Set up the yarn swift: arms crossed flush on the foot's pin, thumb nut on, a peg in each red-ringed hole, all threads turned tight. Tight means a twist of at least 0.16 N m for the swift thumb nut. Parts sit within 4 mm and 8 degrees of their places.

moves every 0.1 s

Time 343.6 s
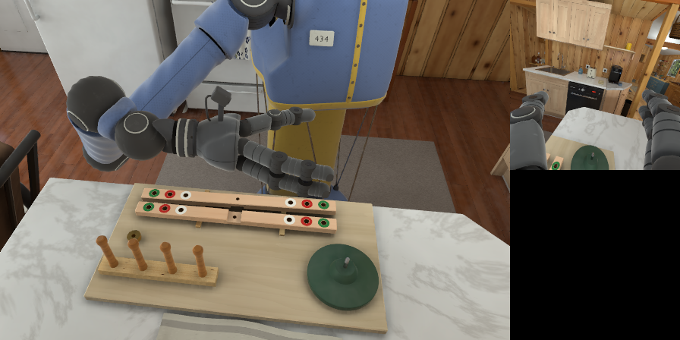C546 R522600364600507500501487401152t500408677i515590678m485590678e402671437

R501500501
B500497495
B501488482
B503477466
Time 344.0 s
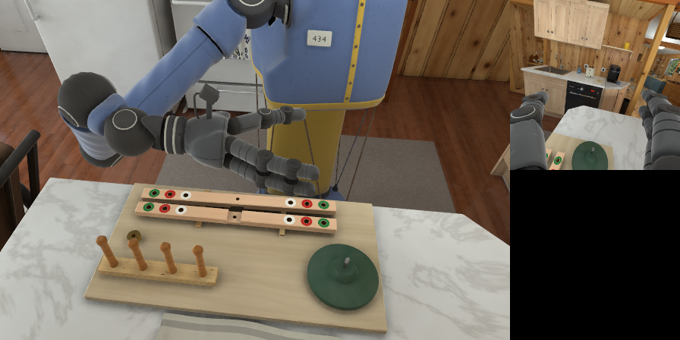C546 R514600364600507497498487401152t500408677i515590678m485590678e398671440

R496501502 B503468453
B503463445
B503461442
B503464447
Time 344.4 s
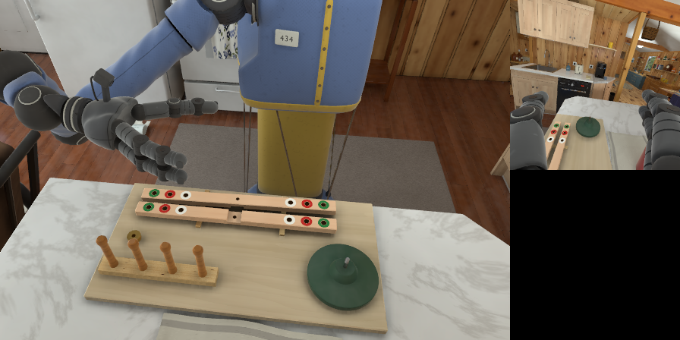C546 R469600372598507481482487403152t500408677i515590678m485590678e370671464

B503471457
B502482473
hold
hold
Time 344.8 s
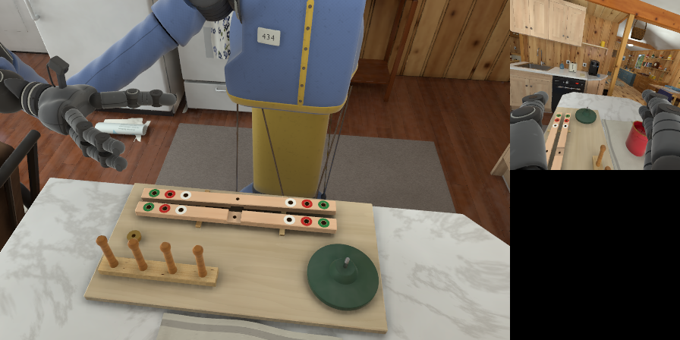C546 R453600376596507474476487404152t500408677i515590678m485590678e357671477

hold
hold
hold
hold
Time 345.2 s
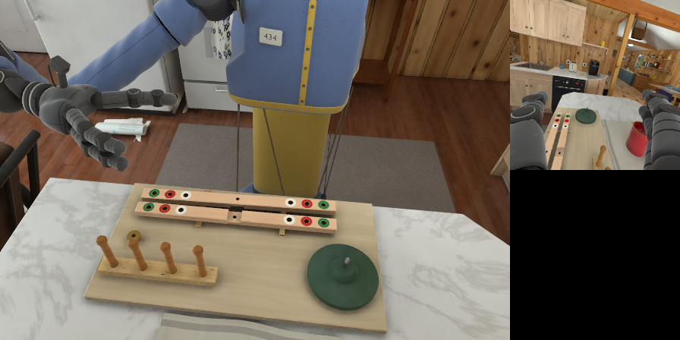C546 R453600377596507474476487404152t500408677i515590678m485590678e357671478

hold
hold
R506505501494495502500t500506500i500494500m500494500
R509511502488491503500t500512500i500488500m500488500
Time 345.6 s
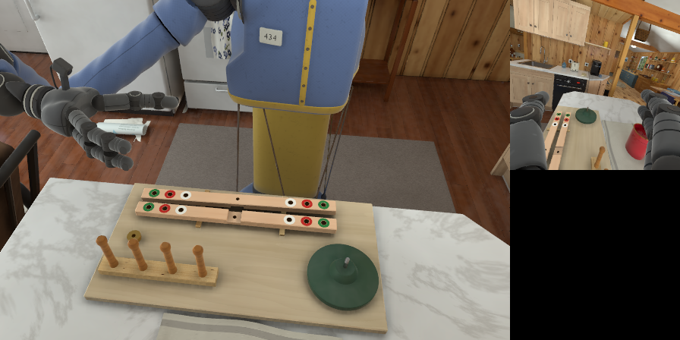C546 R455601377597507479480481404151t500412677i515586679m485586679e357671477

R510513501485489503500t500511500i500489500m500489500
R511513502484488504500t500509499i500490499m500490499
R511513502485488504500t500507499i500490499m500490499
R512514502485488504500t500506500i500489500m500489500
